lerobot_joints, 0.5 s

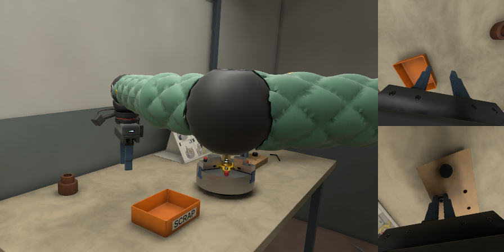R joints 73 45 -82 100 -102 88 -31, 796 -220 40, 0 0 -100, -100 10 0, 12. L joints 91 57 -93 89 90 -87 92, 850 450 151, 1 0 -100, 87 -50 0, 46. Torso joints 687. Base. Camera 208 1048 451, 57 -80 -21, -81 -59 5
{"right_j1.pos": 73.5, "right_j2.pos": 45.4, "right_j3.pos": -81.6, "right_j4.pos": 99.7, "right_j5.pos": -102.2, "right_j6.pos": 88.1, "right_j7.pos": -30.8, "right_grip.pos": 11, "left_j1.pos": 91.1, "left_j2.pos": 57.4, "left_j3.pos": -93.5, "left_j4.pos": 89.1, "left_j5.pos": 89.9, "left_j6.pos": -86.9, "left_j7.pos": 91.7, "left_grip.pos": 42, "t1.pos": 687.1, "forward.pos": 0.0, "left.pos": 0.0, "turn_left.pos": 0.0}

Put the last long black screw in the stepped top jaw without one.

{"right_j1.pos": 74.9, "right_j2.pos": 45.6, "right_j3.pos": -81.8, "right_j4.pos": 100.2, "right_j5.pos": -101.1, "right_j6.pos": 88.7, "right_j7.pos": -30.6, "right_grip.pos": 0, "left_j1.pos": 91.0, "left_j2.pos": 57.4, "left_j3.pos": -93.5, "left_j4.pos": 89.1, "left_j5.pos": 89.9, "left_j6.pos": -86.7, "left_j7.pos": 91.7, "left_grip.pos": 42, "t1.pos": 688.9, "forward.pos": 0.0, "left.pos": 0.0, "turn_left.pos": 0.0}
